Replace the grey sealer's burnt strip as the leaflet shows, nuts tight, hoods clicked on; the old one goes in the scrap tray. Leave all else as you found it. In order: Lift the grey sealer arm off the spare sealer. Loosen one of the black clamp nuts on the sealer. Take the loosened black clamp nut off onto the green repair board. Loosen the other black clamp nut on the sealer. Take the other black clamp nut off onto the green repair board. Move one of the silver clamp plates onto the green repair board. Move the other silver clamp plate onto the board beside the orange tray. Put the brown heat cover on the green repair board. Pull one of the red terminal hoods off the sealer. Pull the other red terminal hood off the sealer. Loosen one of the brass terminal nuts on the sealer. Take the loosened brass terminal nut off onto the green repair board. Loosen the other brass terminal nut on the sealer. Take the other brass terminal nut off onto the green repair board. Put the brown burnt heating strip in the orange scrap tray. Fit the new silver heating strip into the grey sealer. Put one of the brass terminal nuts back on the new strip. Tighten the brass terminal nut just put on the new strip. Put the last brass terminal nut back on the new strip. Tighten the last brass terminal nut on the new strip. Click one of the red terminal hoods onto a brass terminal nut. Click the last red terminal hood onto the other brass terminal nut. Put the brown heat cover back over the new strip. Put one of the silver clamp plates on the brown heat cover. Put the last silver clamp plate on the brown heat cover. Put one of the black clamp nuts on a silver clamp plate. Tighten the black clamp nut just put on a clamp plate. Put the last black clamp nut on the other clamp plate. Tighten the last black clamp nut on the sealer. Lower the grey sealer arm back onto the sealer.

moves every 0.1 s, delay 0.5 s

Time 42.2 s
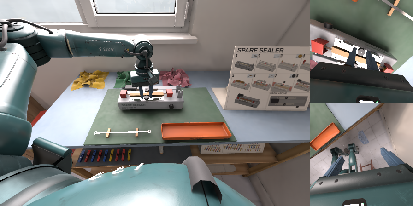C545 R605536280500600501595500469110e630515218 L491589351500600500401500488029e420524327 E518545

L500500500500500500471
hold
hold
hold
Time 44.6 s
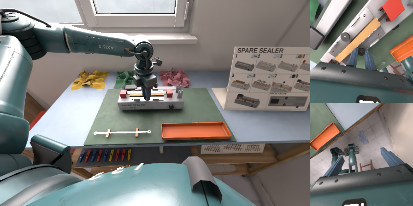C545 R605536280500600501595500469110e630515218 L491589351501600501565501424021e421518326 E518545

L500500499499455500500e502492498
L500500499499455499500
L500500499500455499500
L500500499500454500500
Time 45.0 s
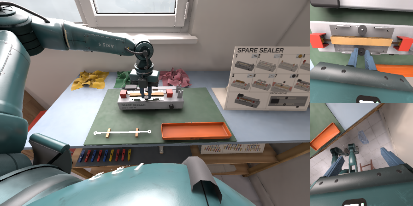C545 R605536280500600501595500469110e630515218 L491588351500600501600500493021e422515326 E518545

L500500499500454500500
L500500499500455500500e504492498
L500500499500464499500
L500500499500482499500
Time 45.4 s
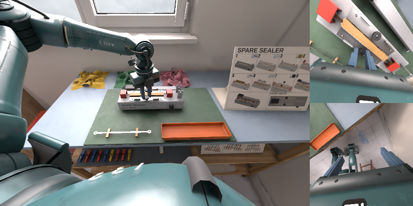C545 R605536280500600501595500469110e630515218 L491589351500600501583500556021e423513325 E518545

hold
hold
L500500499499500500510
L500500499499500500508
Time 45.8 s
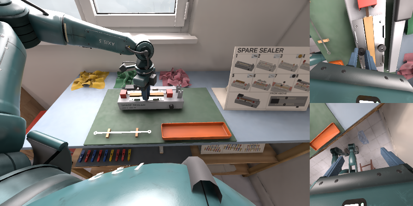C545 R605536280500600501595500469110e630515218 L491588351499600501530499595021e424510325 E518545

hold
hold
L500500501500504500500
L500500501500522501500
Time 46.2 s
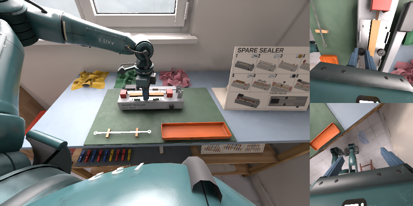C545 R605536280500600501595500469110e630515218 L491588351500600501514499599021e424509324 E518545

L500500500501541501500
L500500500500551500500
L500500500500553500500e497506501
L500500500500553500500
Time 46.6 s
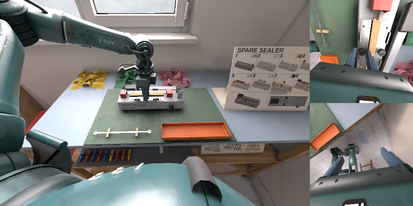C545 R605536280500600501595500469110e630515218 L491588351500600500514500599029e424510324 E518545

L501500500500553500500
L500500500500553500500
L500500500501553500500e498505501
L500500500501552500500
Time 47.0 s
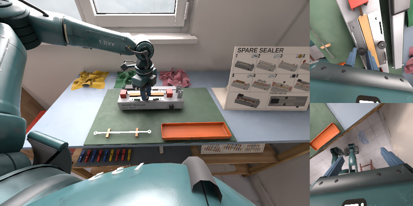C545 R605536280500600501595500469110e630515218 L491588351500600500560500580029e423512325 E518545

L500500500500553501500
L499501500500552501500
L500500500500552500500e498504501
L500500500500552500500
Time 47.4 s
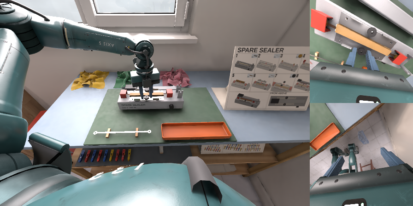C545 R605535280500600501595500469110e630515218 L491588351500600500599500516029e422515326 E518545

L500500500500552500500
L500501500500553500500
L500500500500553500500e499503500
L500500500500552500500
